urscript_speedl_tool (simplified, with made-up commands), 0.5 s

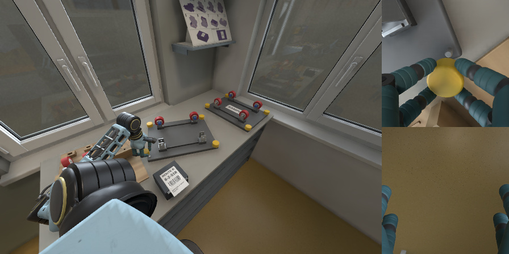R 328 694 -232, 0 100 0, 57 -1 82, 112, tips 19 -66 131, 19 66 131, -19 66 131, -19 -66 131. L -242 535 422, 2 99 12, -19 12 -98, 18, tips 19 17 130, 19 -17 130, -19 -17 130, -19 17 130. Base. Head 44 41. Camera 1267, 0 65 76, 100 0 0

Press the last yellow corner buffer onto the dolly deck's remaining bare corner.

right: speedl(in_tool([0.000, 0.000, 0.000, 0.00, 0.00, 0.00]), a=5)
right: rq_move(0)
right: set_thumb([0.000, 0.000, 0.000])
right: set_index([0.000, 0.000, 0.000])
right: set_middle([0.000, 0.000, 0.000])
right: set_ring([0.000, 0.000, 0.000])
left: speedl(in_tool([0.034, 0.002, 0.015, 0.02, 0.01, 0.02]), a=5)
left: rq_move(248)
left: set_thumb([0.000, 0.000, 0.000])
left: set_index([0.000, 0.000, 0.000])
left: set_middle([0.000, 0.000, 0.000])
left: set_ring([0.000, 0.000, 0.000])
set_base([0.000, 0.000, 0.000])
set_head([0.00, 0.00])
